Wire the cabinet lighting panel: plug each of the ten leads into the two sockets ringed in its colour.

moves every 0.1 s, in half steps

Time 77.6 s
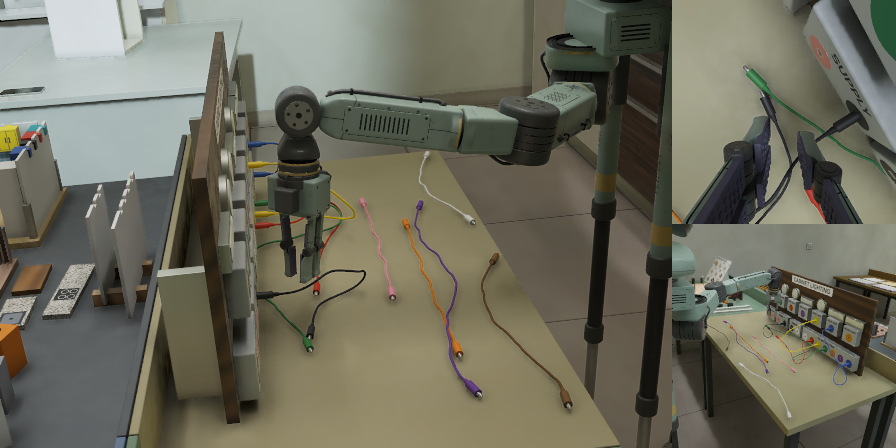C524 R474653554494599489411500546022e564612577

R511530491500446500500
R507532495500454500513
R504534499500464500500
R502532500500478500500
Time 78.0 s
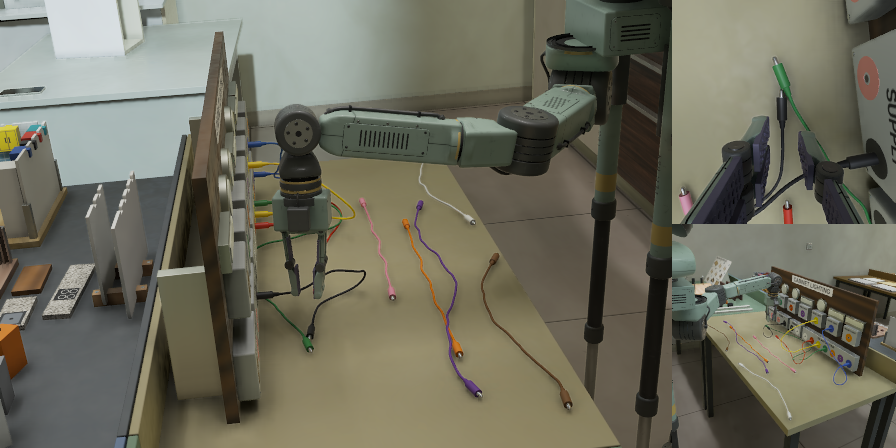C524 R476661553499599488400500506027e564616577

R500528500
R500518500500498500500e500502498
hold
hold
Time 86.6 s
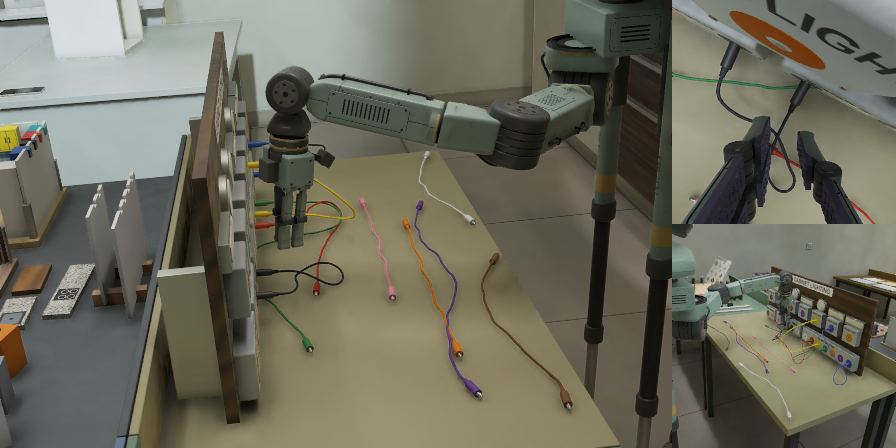C524 R467652583489599492440500580022e561613579

R538496515502434498500e519488490
R540506515502434498500
R536518515502436498500
R531524512502436498500
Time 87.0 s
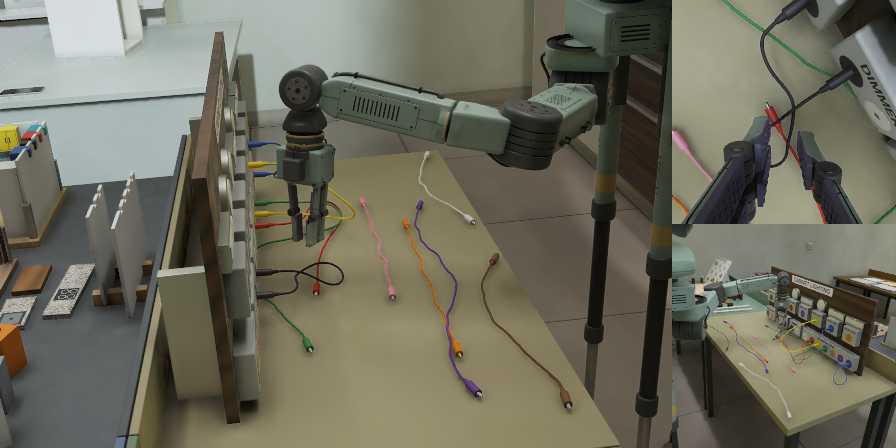C524 R476654586494599488409500542022e565613577

R521528507502440498500e504512497
R513532506502448498513e502510498
R508534503502460498500
R504536500502470500500
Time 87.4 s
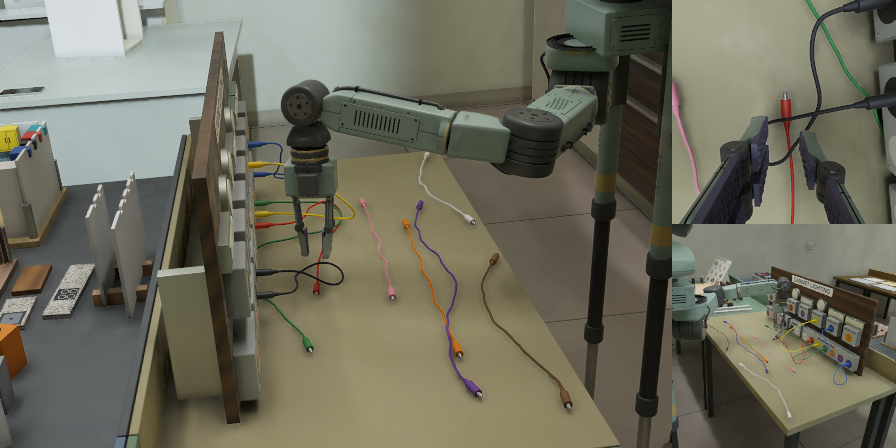C524 R478661587499599489400500507029e566616576

R502532500500484500500
R500524500500496500500
R500514502
R500504500
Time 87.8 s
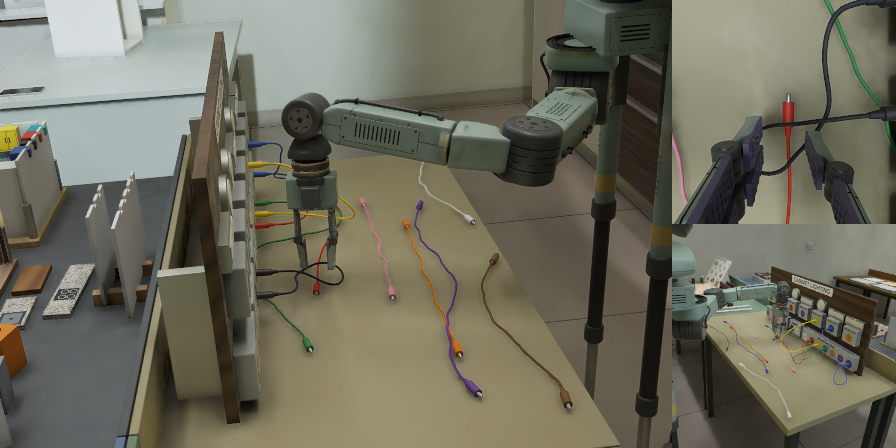C524 R478666588500599489400500502035e566619576

hold
hold
R498494488500500500482
R495490473
R495498461
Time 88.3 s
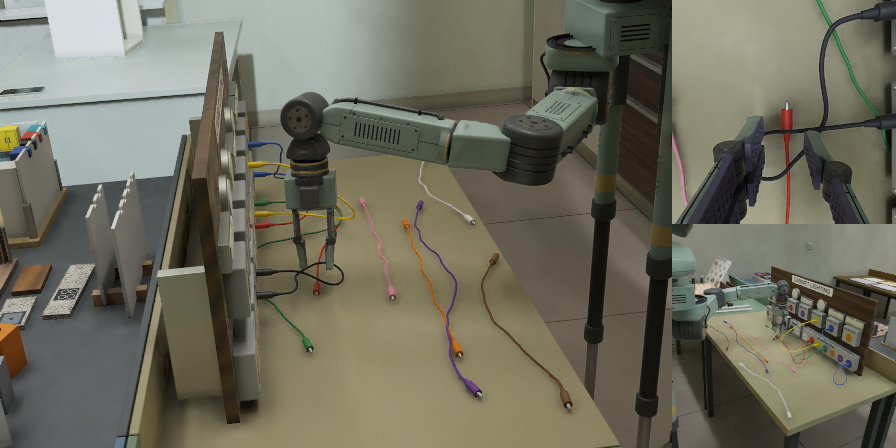C524 R478664584500599489400500502030e566618576

R495514457
R496530465e502508498
R497538479e502510498
R499536490
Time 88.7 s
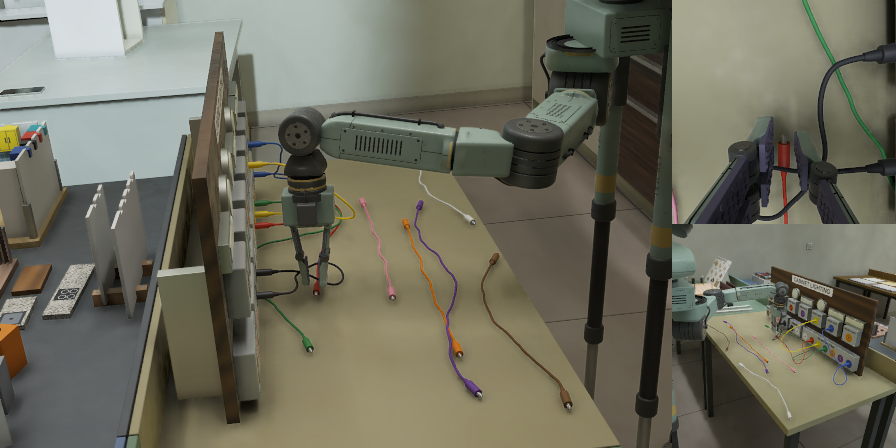C524 R477670577500599489400500502017e566620576

R500532496
R500526500
R500516502
R500508516
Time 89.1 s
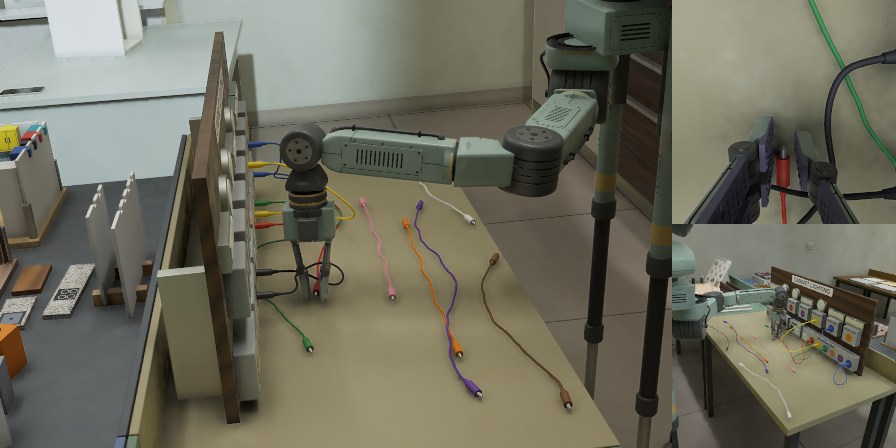C524 R477675577500599489400500502017e567623576

R502504532
R501500540
R501500538
R500502530e496496503
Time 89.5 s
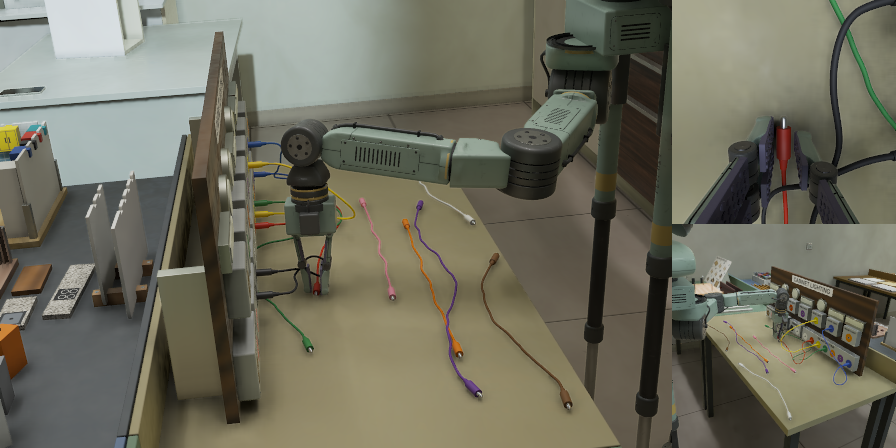C524 R477676585500599489400500502017e566624576

R500504520
hold
hold
hold
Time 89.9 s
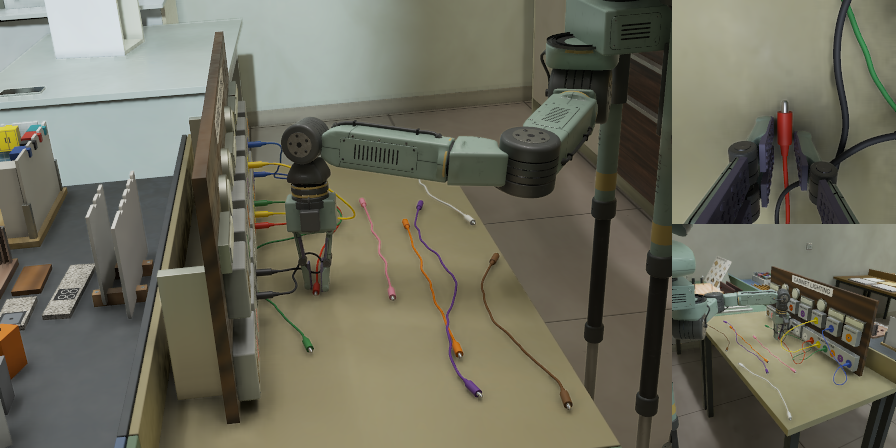C524 R477676587500599489400500502017e566624576

R500504502500500500483
hold
hold
hold
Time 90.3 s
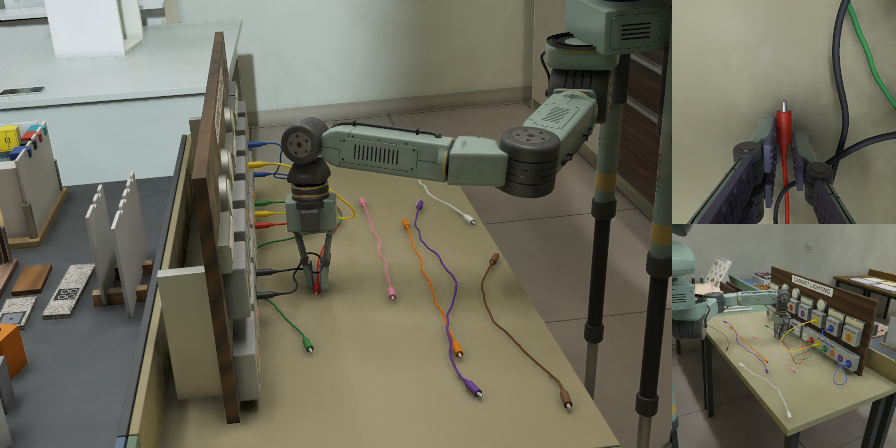C524 R477676587500599489400500502012e566624576

hold
hold
hold
hold
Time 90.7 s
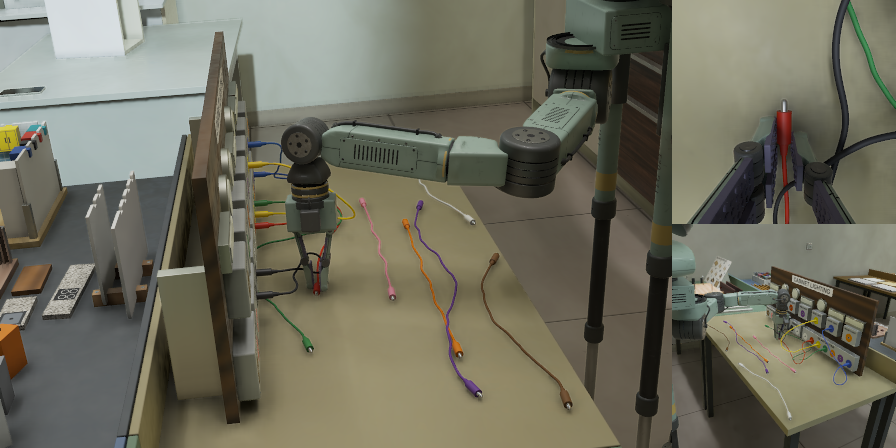C524 R477676587500599489400500502011e565624576

hold
hold
R514496502
R532484502
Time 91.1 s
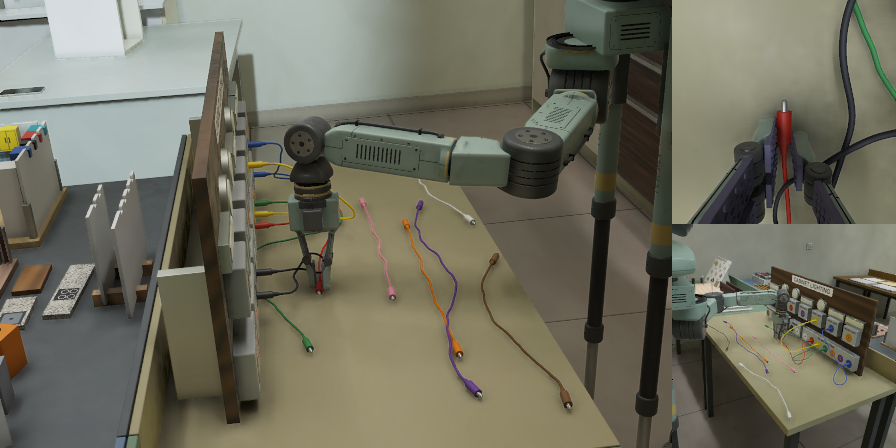C524 R479675588500599488400500502011e567624576

R550462500500502500500
R563442500500510500500
R559424499502530500500e557442481
R547410498502552498500e550422488
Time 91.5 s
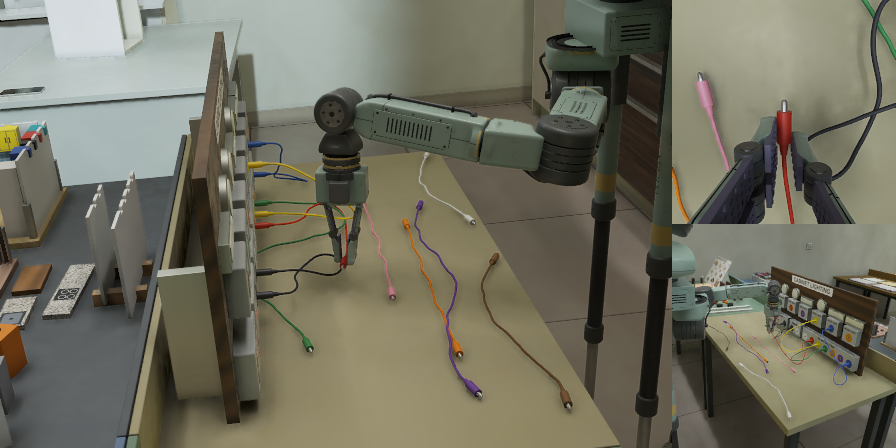C524 R492662587497599489402499518011e578618571

R531402498500562498500e537428496
R515400496500566498500e524424505
R497402492500566498500e507434511
R485406490500564498500e490456513
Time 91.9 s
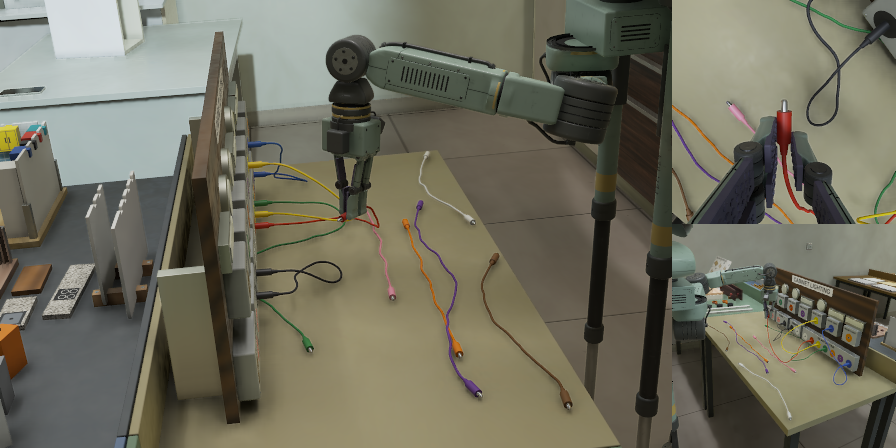C524 R494640586493599491423500563011e584602572

R473416487500562500500e474470515
R462430483500558500500e468480516
R450460478500552500500e455486519
R441490473500552500500
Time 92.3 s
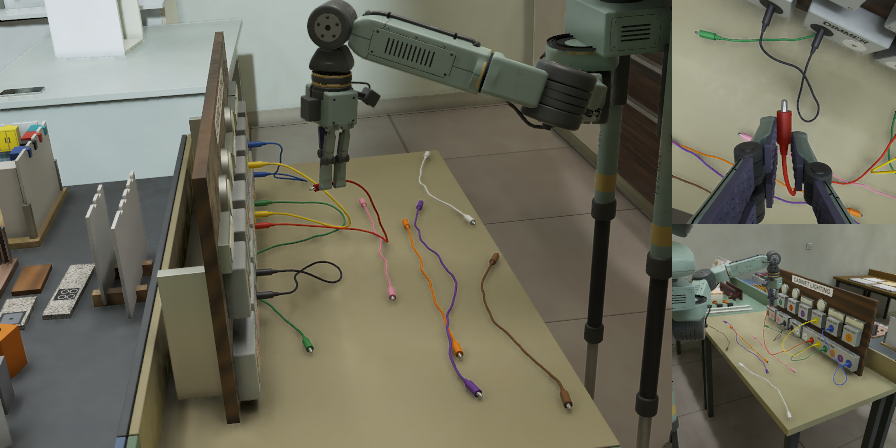C524 R486627583491599496452499587011e576597575

R435518468498552502500
R433532468498550502500
R437532474498536502500
R442528481498522502500
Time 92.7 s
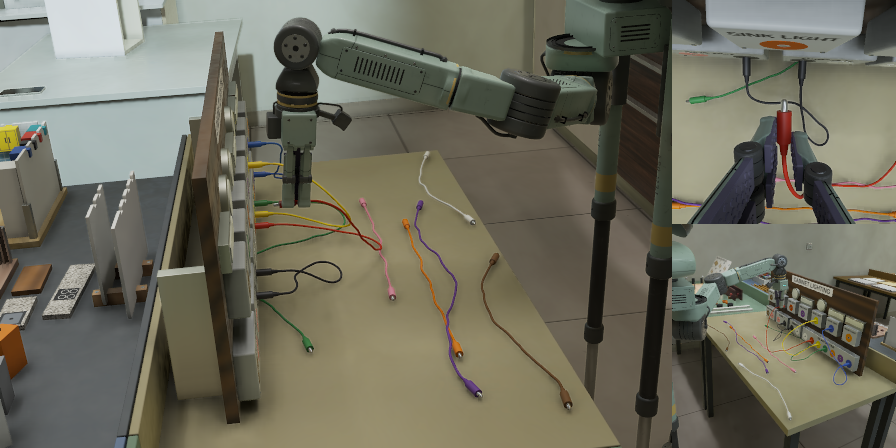C524 R471633576490599499486499599011e564601580

R453520486
R468514494
R486508498
R496504500500500500500
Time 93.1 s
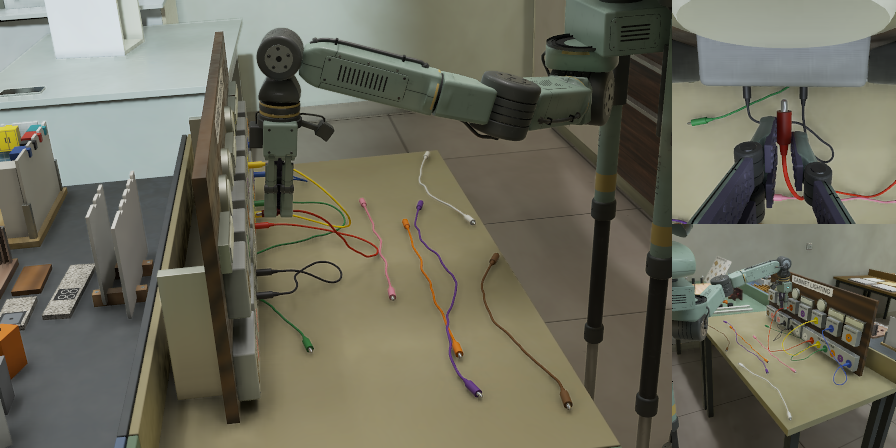C524 R465635575489599499489500599011e557602583

hold
hold
R494500499e495492505
R488500499
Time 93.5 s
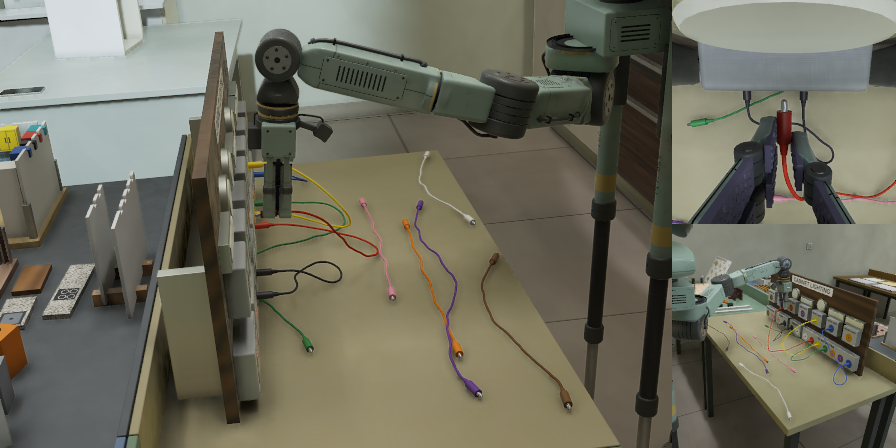C524 R464635575490599499489500599011e557602584

R488500499
R490500499498500500500
R492500499
R492500499
